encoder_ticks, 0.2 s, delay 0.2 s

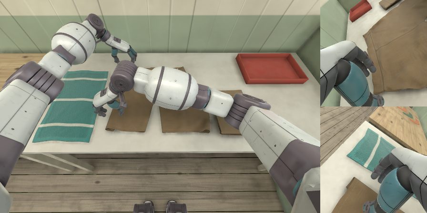R joints 62 15 -74 105 58 -68 -9, 477 228 100, 0 -5 -100, 3 100 -5, 60, tips 21 18 153, 30 98 155, 6 98 154. L joints 73 24 -52 41 93 -78 -82, 850 214 79, 0 -3 -100, -7 100 -3, 60, tips 21 -18 153, 30 -98 154, 6 -98 154. Torso joints 543. Base. Head 0 58. Camera 131 0 707, 53 0 -85, 0 -100 0
2752,2218,1211,3238,2702,1272,1941,60,21,18,153,30,98,155,6,98,154,2882,2323,1458,2519,3102,1162,1112,60,21,-18,153,30,-98,154,6,-98,154,543,0,0,2048,2047,2707

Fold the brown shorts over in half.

2730,2176,1185,3164,2682,1306,1907,60,21,18,153,30,98,155,6,98,154,2885,2283,1462,2432,3098,1163,1041,60,21,-18,153,30,-98,154,6,-98,154,543,0,0,2048,2047,2706
